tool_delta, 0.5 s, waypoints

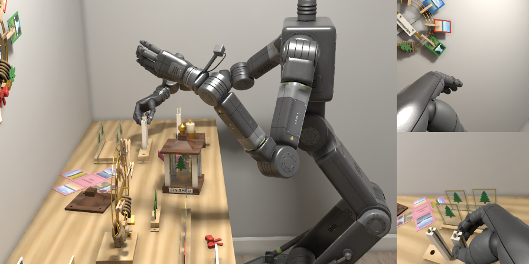R -227 631 2027, 1 66 -76, -100 0 -2, 14, tips 15 31 125, 24 60 126, 7 60 126, -10 40 66, -21 39 59. L -114 260 1528, -36 -18 92, 85 36 40, 96, tips 15 12 123, 21 -106 124, 4 -106 125, -13 -107 122, -28 -104 102. Base. Camera 752, -1 32 95, 100 2 0

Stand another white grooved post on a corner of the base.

R512500490500500500486t502520493i499491497m499490496r500500495l501500497 L500500500500500500500
